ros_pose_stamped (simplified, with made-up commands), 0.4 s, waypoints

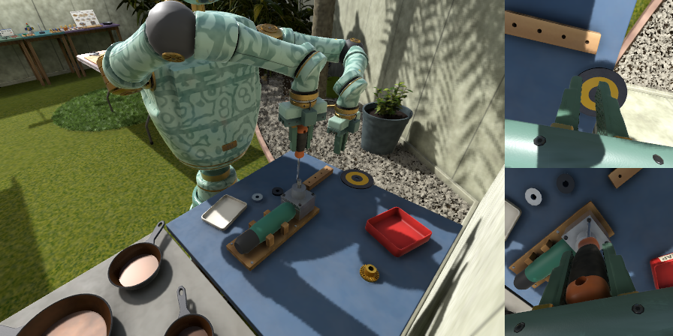R 411 74 216, 0 -1 -100, 31 95 -1, 31. L 394 281 114, 0 -1 -100, -11 99 -1, 17. Base. Camera 839 -375 585, -67 45 -58, 59 81 -5
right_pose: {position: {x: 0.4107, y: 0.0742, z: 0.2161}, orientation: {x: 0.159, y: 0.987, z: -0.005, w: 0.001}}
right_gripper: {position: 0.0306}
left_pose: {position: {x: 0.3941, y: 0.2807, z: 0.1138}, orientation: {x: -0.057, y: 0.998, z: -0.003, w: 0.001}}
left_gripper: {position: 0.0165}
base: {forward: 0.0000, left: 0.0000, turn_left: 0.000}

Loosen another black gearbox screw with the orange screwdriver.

right_pose: {position: {x: 0.4102, y: 0.0751, z: 0.2068}, orientation: {x: 0.155, y: 0.988, z: -0.005, w: 0.001}}
right_gripper: {position: 0.0000}
base: {forward: 0.0000, left: -0.0001, turn_left: 0.000}
